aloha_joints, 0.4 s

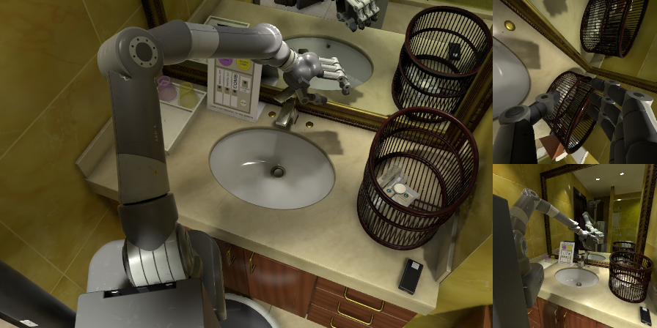R joints -6 49 -52 92 -19 36 61, 566 -488 305, -5 -72 -69, 4 -69 72, 52, tips 0 -39 176, 30 36 178, 0 37 178, -30 37 178. Torso joints 866. Base. Camera -277 -169 1184, 57 -3 -82, -12 -99 -5
[-0.107, 0.860, -0.907, 1.614, -0.336, 0.628, 1.065, 0.34, 0.000, -0.039, 0.176, 0.030, 0.036, 0.178, 0.000, 0.037, 0.178, -0.030, 0.037, 0.178, 0.866, 0.000, 0.000, 0.000]

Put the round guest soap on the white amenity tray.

[0.252, 0.736, -0.694, 1.525, -0.304, 0.738, 0.597, 0.34, 0.000, -0.039, 0.176, 0.030, 0.036, 0.178, 0.000, 0.037, 0.178, -0.030, 0.036, 0.178, 0.867, 0.000, 0.000, 0.000]
